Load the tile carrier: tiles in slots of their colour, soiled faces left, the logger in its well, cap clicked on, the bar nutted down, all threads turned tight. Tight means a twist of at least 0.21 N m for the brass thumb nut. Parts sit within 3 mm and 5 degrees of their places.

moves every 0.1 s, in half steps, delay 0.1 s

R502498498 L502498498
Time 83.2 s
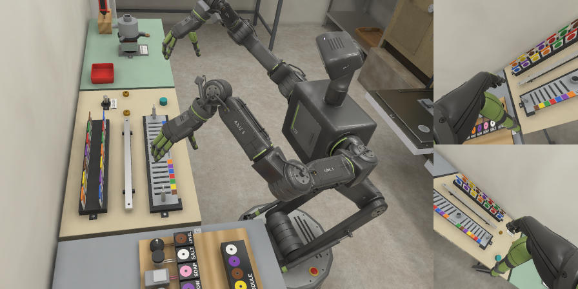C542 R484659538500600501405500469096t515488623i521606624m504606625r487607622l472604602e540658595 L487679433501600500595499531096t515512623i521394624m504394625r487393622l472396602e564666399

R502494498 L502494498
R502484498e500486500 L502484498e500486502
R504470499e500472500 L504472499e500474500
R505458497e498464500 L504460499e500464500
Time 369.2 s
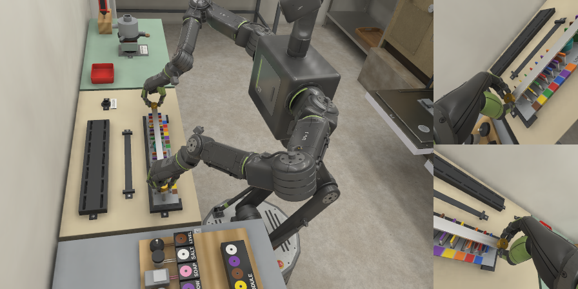C542 R457713534499600501400499500020t515529624i524564625m506564625r490541557l478541552e497643607 L479714429500600500599500490018t520469624i524434625m504438624r490458556l478458551e555637377

hold
Rr499501499 Lt491473488i498516495
L503500507t495486495i499508498m501505498
Lt501500500i500501500m500501500
L501500506500500500500t500502500i500498500m500498500
R504506501498500500500 L501498506500496500500t500504500i500496500m500495500
L501496504502484500500t498507500i500493500m500492500r500501502l500501501
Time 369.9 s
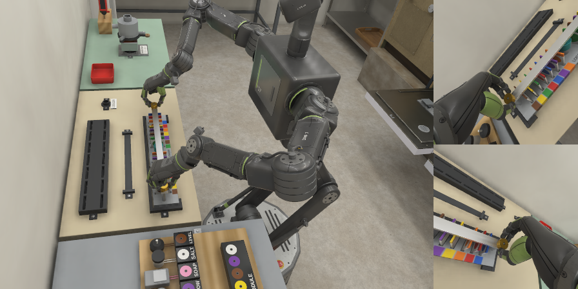C542 R457713534499600501400499500020t515529624i524564625m506563625r490543556l478541551e497643607 L479714429500600500599500490021t521471624i524433625m504437624r490457556l478458551e555637377

L502496502502468500500t496508500i500496500m501492500r500500504l501502505
L502496500500446498500t496505501i500499500m502495501r500501504l500501503e469500514
L502496500500420498500t496502501l501502503
L502496502500418500500r500503504l501502503
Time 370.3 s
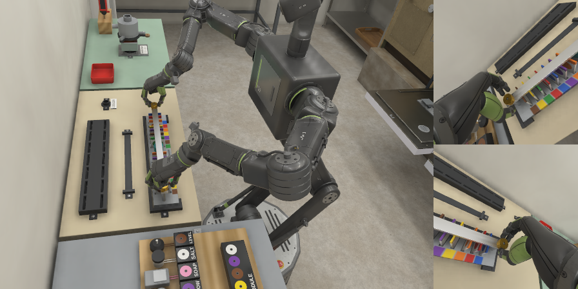C542 R457713535499600500400499500020t515529624i524564625m506564625r490543556l478541551e497643608 L480714429501600501599499515036t517479624i524428625m505428625r490458560l478460555e552638378

L500496502498434502500t499499500r500502504
L500496500498456500500l500500502
L502496500500476500500r500500502l500500502
L502498500500488500500
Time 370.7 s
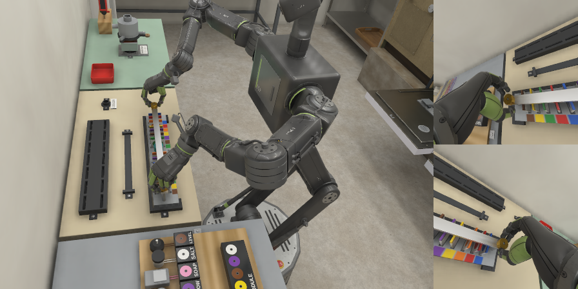C542 R457713535499600500400499500020t515529624i524564625m507563625r490543556l478541551e497643608 L479713430500600500580500560036t515478625i524428625m506428625r490460564l479461558e541639385

Lr500500502
hold
L502498498
Lr500499500e500492502
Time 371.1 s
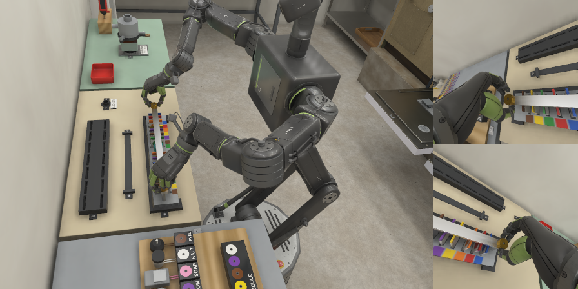C542 R457713535499600500400499500020t515529624i524564625m507563625r490543556l478541551e497643608 L480713430500600500576500565035t516478625i524428625m506428625r490460566l479462559e539639386

hold
hold
hold
L500502502t499489500i500511500m500511500
L502506502t500490498i500505499m500504499r500500499l500499500
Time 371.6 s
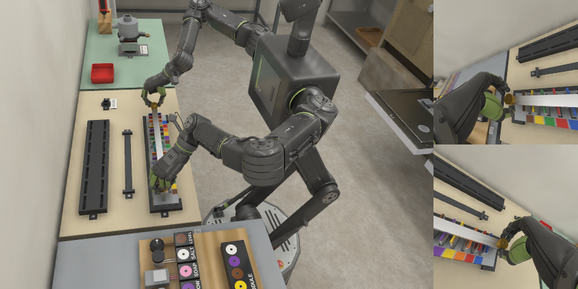C542 R457713535499600500400499500020t515529624i524564625m507563625r490543556l478541551e497643608 L480713429500600500576500564035t516478625i524428625m506428625r490460566l479462559e539638386

L502506500t500496500i500504500m500503500r499500500
L502506500t500497499i499503499m500503499
Lt502482494i498512497m500511496r500500498l500500499
L502502500t504467486i497518494m499517493r500500497l500500497
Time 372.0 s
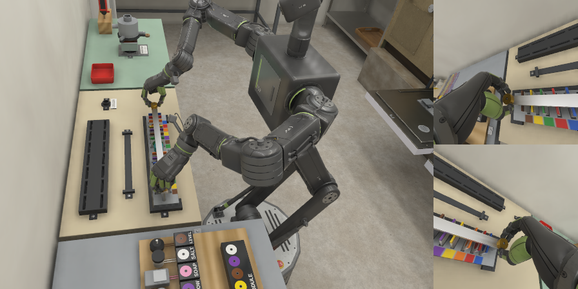C542 R457713535499600500400499500020t515529624i524564625m507563625r490543556l478541551e497643608 L479714430500600500576500564023t515471624i524434625m506433625r490460566l479461559e539639386

L502502500500502500500t505462481i497521492m499520491l501500497
L502500500500506500500t505463482r500500497
L502500498500508500500r500500497l501499498
L502500498500510500500t505464483m500519492l501499498
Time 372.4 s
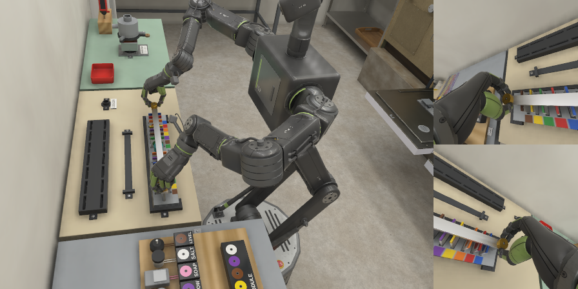C542 R457713535499600500400499500020t515529624i524564625m507563625r490543556l478541551e497643608 L479714430500600500578500563019t515469623i523436625m506435624r490460563l479461556e539639386

L502500498500518500500t504466484i498519493m500518492r500500497l500500498
L502500500500530500500t503468486i498518494m500516493l500500498
L502500500500542500500t501470487i497517494m500515494r500499497l500500498
L502500502500548500500t499471488i497516495m500513495l500499498
